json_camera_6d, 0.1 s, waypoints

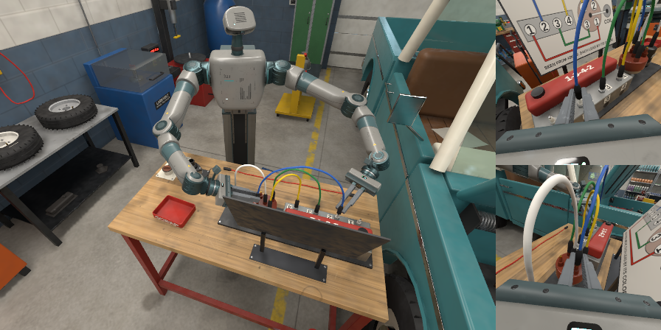R 33 130 963, 92 24 32, 9 66 -75, 17. L 376 175 952, -65 75 -11, -67 -50 55, 17. Base. Camera 915, 0 -74 -67
{"right": {"position": [0.033, 0.130, 0.963], "rotation": [0.391, -0.710, -0.585, 0.086, 0.661, -0.745], "gripper": 0.017}, "left": {"position": [0.376, 0.175, 0.952], "rotation": [-0.358, -0.434, -0.827, -0.669, -0.499, 0.551], "gripper": 0.017}, "base": [0.000, 0.000, 0.000]}

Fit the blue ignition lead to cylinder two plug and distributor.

{"right": {"position": [0.033, 0.144, 0.976], "rotation": [0.410, -0.698, -0.586, 0.081, 0.668, -0.739], "gripper": 0.000}, "left": {"position": [0.375, 0.189, 0.966], "rotation": [-0.369, -0.421, -0.829, -0.667, -0.501, 0.551], "gripper": 0.000}, "base": [0.000, 0.000, 0.001]}
